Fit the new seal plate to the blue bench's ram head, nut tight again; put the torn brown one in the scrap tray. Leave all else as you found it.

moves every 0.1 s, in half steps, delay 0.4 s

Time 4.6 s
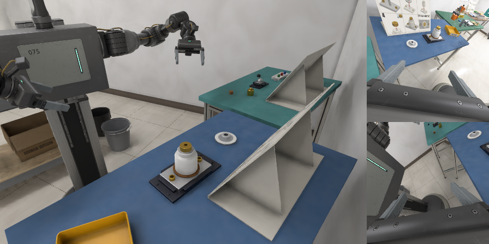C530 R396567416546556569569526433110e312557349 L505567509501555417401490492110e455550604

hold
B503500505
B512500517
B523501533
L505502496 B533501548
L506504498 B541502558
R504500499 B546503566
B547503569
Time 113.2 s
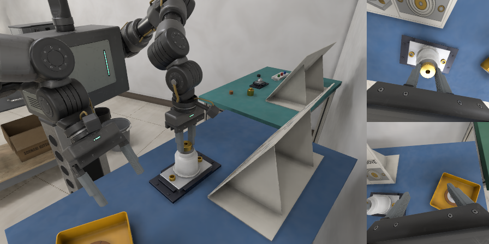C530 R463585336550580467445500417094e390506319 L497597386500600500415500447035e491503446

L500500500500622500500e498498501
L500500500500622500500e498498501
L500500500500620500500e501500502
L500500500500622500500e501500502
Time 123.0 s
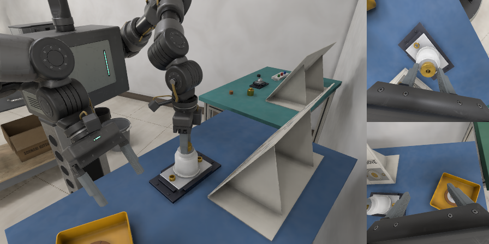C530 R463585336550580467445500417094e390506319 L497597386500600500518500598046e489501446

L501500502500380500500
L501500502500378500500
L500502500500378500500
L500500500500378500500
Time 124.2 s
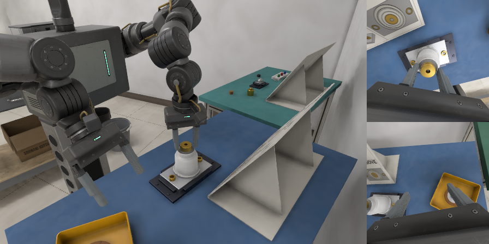C530 R463585336550580467445500417094e390506319 L497597386500600500408500460046e496511447

L500500500500378500500e500502500
L500500500500378500500e499500498
L500500500500380500500e499500498
L500500500500380500500e500500500
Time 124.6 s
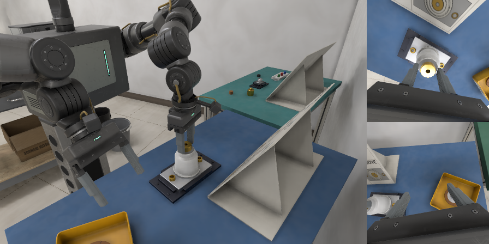C530 R464585336550580467445500417094e390506319 L497597386500600500468500405046e496511447

L498500501500380500500e500500500
L500500500500378500500e500500500
L500500500500378500500e500502500
L500500500500380500500e498498501
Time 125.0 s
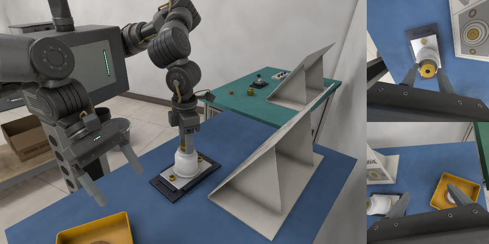C530 R463585336550580467445500417094e390506319 L497597386500600500549500413046e496511446

L498500501500380500500e501502502
L498500501500380500500e501502502
L500500500500378500500e503506500
L501500502500380500500e503504500
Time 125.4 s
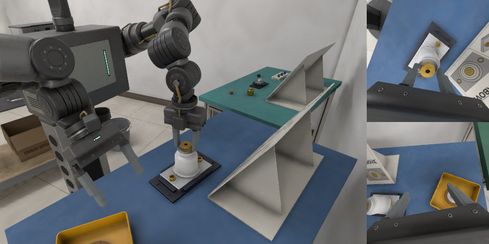C530 R463585336550580467445500417094e390506319 L497597386500600500597500478046e496511446

L500500500500388500500
L500500500498424501500
hold
L501500502500494500500
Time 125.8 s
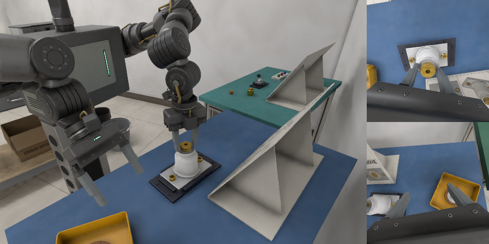C530 R463585336550580466445500417094e390506319 L497597386500600500582500557046e496512446

hold
hold
L500498500500500500460
L500498500500500500460
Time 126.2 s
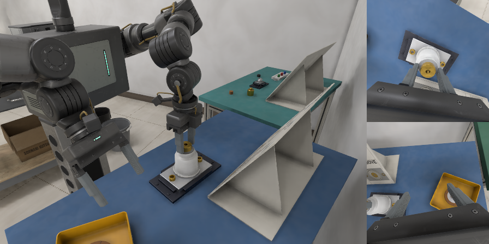C530 R464585336550580467445500417094e390506319 L497597386500600500559500581046e497514446

L500500500500500500460
L500500500500500500490
L500500500500526500490
L500500500500570500490e491480502
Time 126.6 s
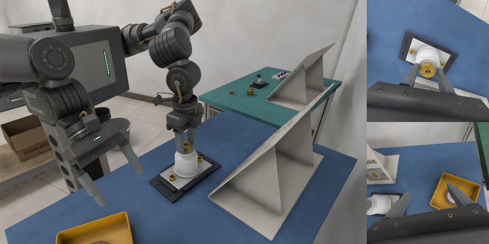C530 R463585336550580467445500417094e390506319 L497597386500600500559500581035e497514446

L500500500500606500500
L500500500500618500500
L500500500500620500500e483472498
L500500500500620500500
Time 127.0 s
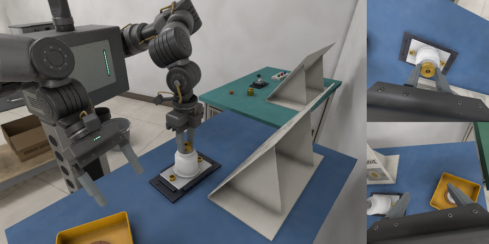C530 R463585336550580467445500417094e390506319 L497597386500600500574500567035e496513446

L500500500500620500500
L500500500500620500500
L500500500500622500500
L500500500500622500500e496492501
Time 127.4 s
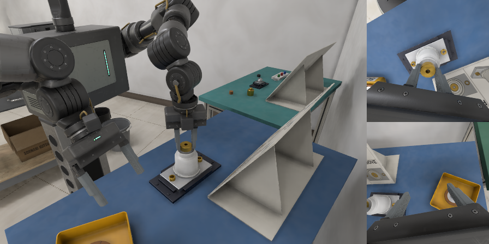C530 R463585336550580466445500417094e390506319 L497597386500600500600500491035e493507446

L500500500500620500500e502500503
L500500500500620500500e502502503
L500500500500622500500e498498501
L500500500500622500500e500498503
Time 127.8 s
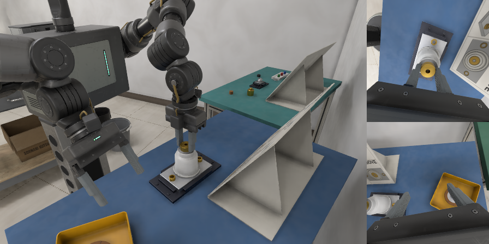C530 R463585336550580466445500417094e390506319 L497597386500600500560500420035e491504446

L500500500500620500500e501500502
L500500500500620500500e501500502
L500500500500620500500e501500502
L500500500500620500500e501500502
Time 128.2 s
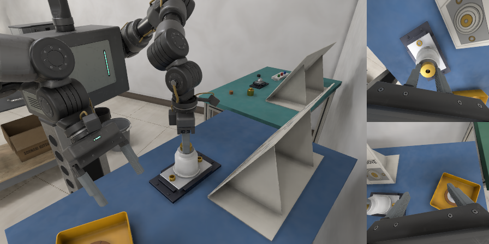C530 R463585336550580467445500417094e390506319 L497597386500600500482500402035e491504446

L500500500500622500500e501500502
L500500500500622500500e503502500
L500500500500622500500e501500502
L500500500500620500500e498498501
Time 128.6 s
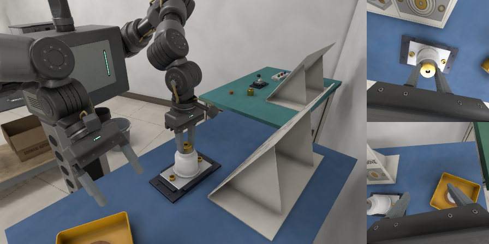C530 R463585336550580466445500417094e390506319 L497597386500600500415500447035e491504446

L500500500500622500500e498498501
L500500500500622500500e500500500
L500500500500622500500e500500500
L500500500500620500500e499498498
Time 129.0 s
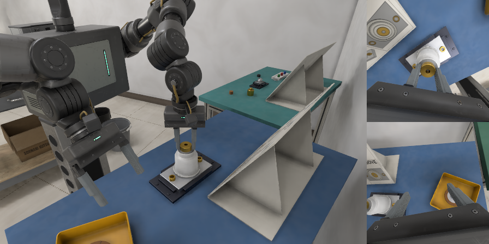C530 R463585336550580467445500417094e390506319 L497597386500600500404500527035e491504446

L500500500500622500500e499500498
L500500500500622500500
L500500500500598500500
L500500500500552500500
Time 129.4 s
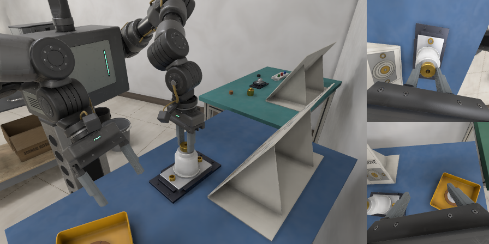C530 R463585336550580466445500417094e390506319 L497597386500600500455500589035e491503446

hold
hold
hold
hold
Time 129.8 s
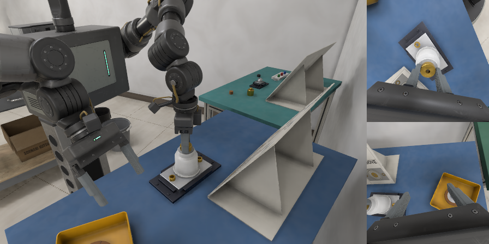C530 R463585336550580466445500417094e390506319 L497597386500600500517500599035e489502446

hold
hold
L500502500
hold
hold
L500502500500500500511
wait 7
L498498501500478500500
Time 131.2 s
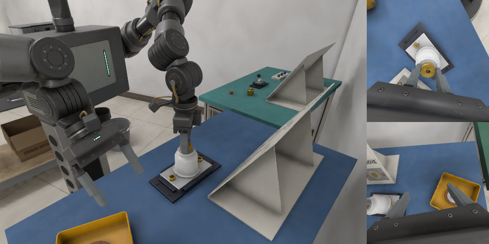C530 R463585336550580466445500417094e390506319 L497597386500600500518500598035e489501446

L498498501500436500500
L501500502500402500500
L500502500500386500500
L500500500500384500500
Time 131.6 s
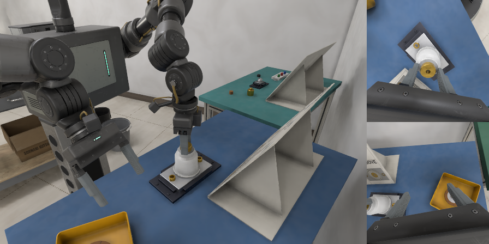C530 R463585336550580467445500417094e390506319 L497597386500600500513500599046e490502446

L500500500500386500500
L500500500500386500500
L500500500500386500500
L500500500500386500500
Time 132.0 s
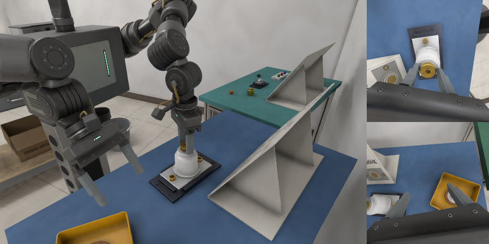C530 R464585336550580467445500417094e390506319 L497598386500600500445500583046e493506446

L500500500500388500500e506514498
L498500501500386500500e499498498
L498500501500386500500e497494500
L498500501500386500500e500500500
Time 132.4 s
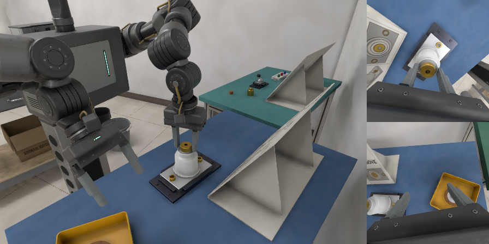C530 R463585336550580467445500417094e390506319 L497597386500600500402500519046e496512446

L500500500500388500500e500502500
L503500500500386500500e499498498
L501500502500384500500e500498500
L500498500500386500500e500500500
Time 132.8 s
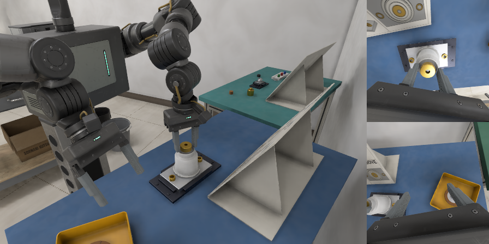C530 R463585336550580467445500417094e390506319 L496598386500600500417500444046e496512446

L498500501500386500500e501502502
L500500500500386500500e500500500
L500500500500386500500e497496500
L500500500500386500500
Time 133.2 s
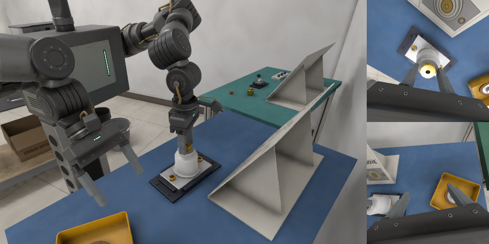C530 R463585336550580467445500417094e390506319 L497597386500600500481500402046e496512446

L498500501500386500500e500500500
L501500502500386500500e500498500
L500498500500388500500e497496500
L500500500500410500500e499502498
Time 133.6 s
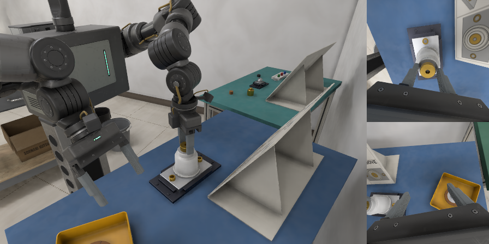C530 R463585336550580467445500417094e390506319 L497598386500600500556500417046e496512446

L500500500500452500500
hold
hold
hold
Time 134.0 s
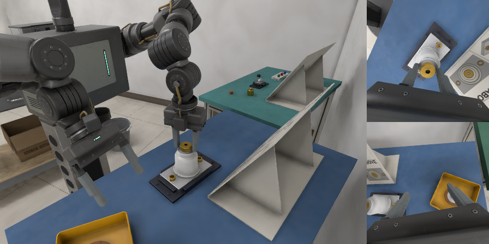C530 R463585336550580467445500417094e390506319 L497598386500600500597500476046e496512446

L498498501500500500460
L498498501500500500460
L500500500500500500460
L500500500500500500490
L500500500500524500490
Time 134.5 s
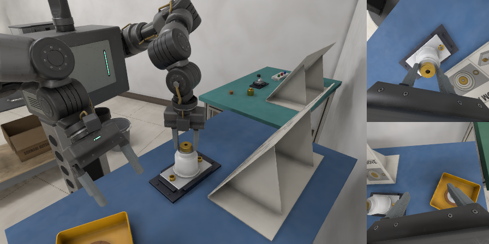C530 R463585336550580467445500417094e390506319 L497598386500600500599500483046e496512446

L500500500500564500490
L500500500500594500500e487474500
L500500500500606500500
L500500500500610500500
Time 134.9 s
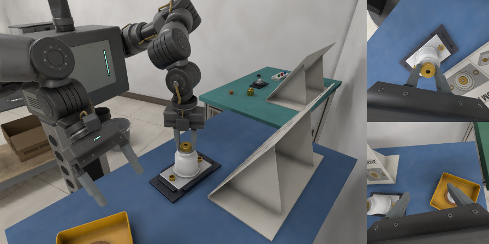C530 R463585336550580466445500417094e390506319 L497597386500600500598500482035e496512446

L500500500500610500500
L500500500500610500500
L500500500500610500500
L500500500500610500500e493494498
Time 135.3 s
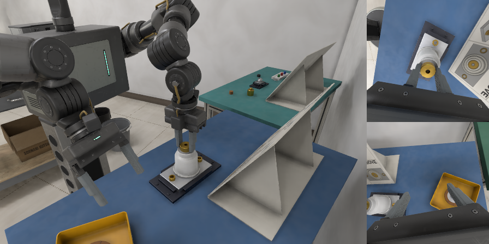C530 R463585336550580466445500417094e390506319 L497597386500600500569500427035e494507446

L500500500500608500500e499502498
L500502500500608500500e499502498
L500502500500610500500e499500498
L500502500500610500500e500500500
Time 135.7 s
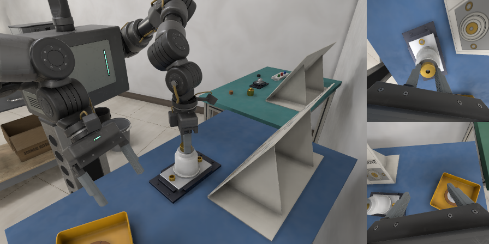C530 R463585336550580466445500417094e390506319 L497598386500600500500500400035e491504446

L500502500500608500500e500500500
L500502500500608500500e502504499
L500502500500610500500e500502500
L500502500500604500500e500500500
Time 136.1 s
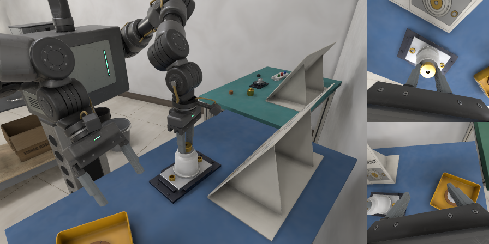C530 R463585336550580466445500417094e390506319 L497598386500600500432500427035e491504446

L500502500500594500500e500500500
L500502500500574500500
L500502500500552500500
L500500500500534500500e501500502
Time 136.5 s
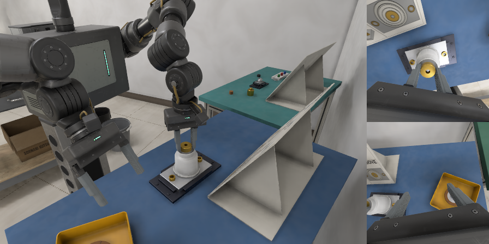C530 R463585336550580466445500417094e390506319 L497598386500600500400500493035e491504446

L500500500500524500500
L500500500500520500500e507508502
L500500500500518500500
L500500500500514500500
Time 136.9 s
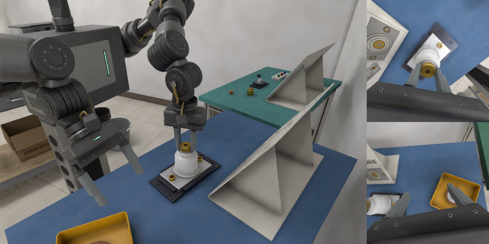C530 R463585336550580466445500417094e390506319 L497598386500600500407500537035e491503446

hold
hold
L500500500498504501530
hold
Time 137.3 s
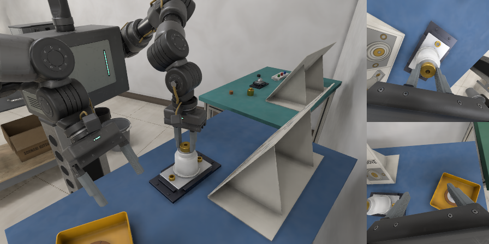C530 R463585336550580467445500417094e390506319 L497598386500600501412500548035e491504446

hold
hold
hold
hold
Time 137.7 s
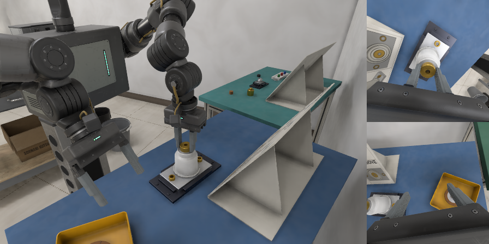C530 R463585336550580467445500417094e390506319 L497598386500600500413500550035e492504446

L500496500
L500478500
L502456503499500498500
L507436512491500492500
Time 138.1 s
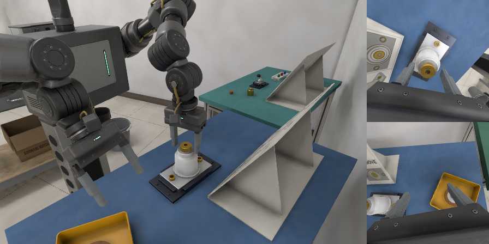C530 R463585336550580467445500417094e390506319 L497598386499600500414500551065e492504446

L514430525482500486500
L521444537475500481500
L526462543471500479500
L526474543470500478500
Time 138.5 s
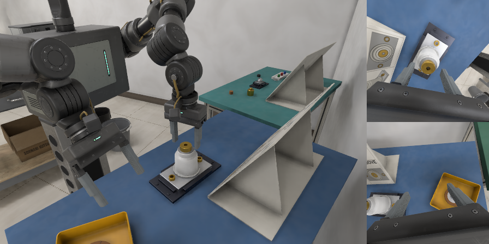C530 R463585335550580467445500417094e390506319 L497590387502600498414503551065e491499449

L525478542470500478500
L522478541470500478500
L523478543470500478500
L523478543470500478500
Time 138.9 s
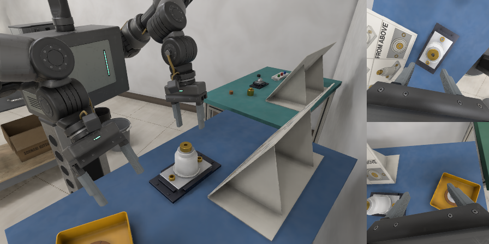C530 R464585336550580467445500417094e390506319 L502582394515597479416524548065e499490466

L521482540472500481500
L516486531481500485500
L510490520487500490500
L503494508494500495500
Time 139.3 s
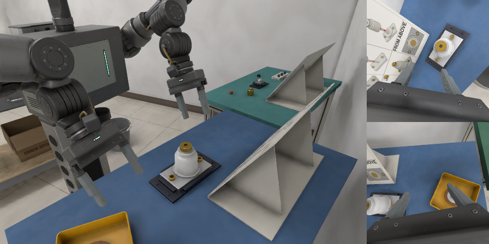C530 R463585336550580467445500417094e390506319 L507577403529586459421546541065e504486481

hold
L500500500
hold
hold
